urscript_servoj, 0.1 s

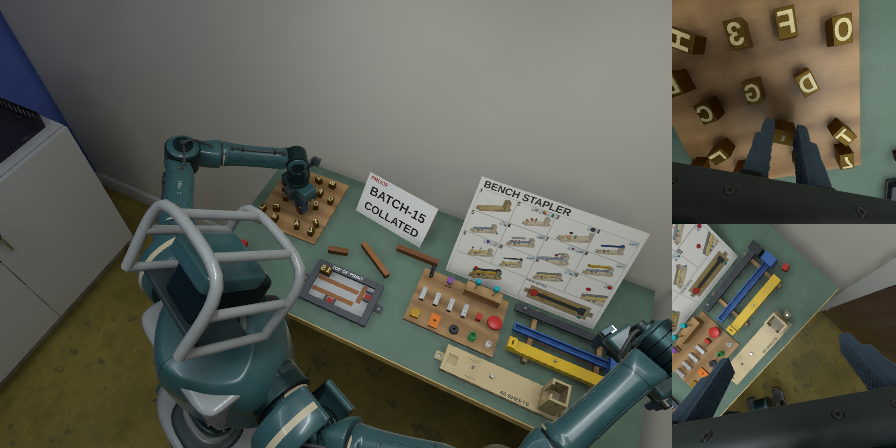R joints 125 55 -98 52 -89 102 -172, 531 -517 384, 29 -5 -96, -20 -98 -1, 110. L joints 96 62 -111 93 92 -73 31, 472 363 46, 0 -1 -100, 0 -100 1, 21. Torso joints 353. Base. Camera -37 -395 1203, 38 45 -81, 76 -65 1
servoj([2.1822, 0.9601, -1.7041, 0.9161, -1.5594, 1.7827, -3.0081]) # right
rq_move(0) # right
servoj([1.6731, 1.0799, -1.9426, 1.6255, 1.6090, -1.2798, 0.5340]) # left
rq_move(206) # left
set_torso([0.353])
set_base([0.000, 0.000, 0.0000])

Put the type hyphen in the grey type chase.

servoj([1.7168, 1.0823, -1.9146, 1.6902, 1.6184, -1.3427, 0.5065]) # left
rq_move(255) # left
set_base([0.000, 0.000, -0.0001])
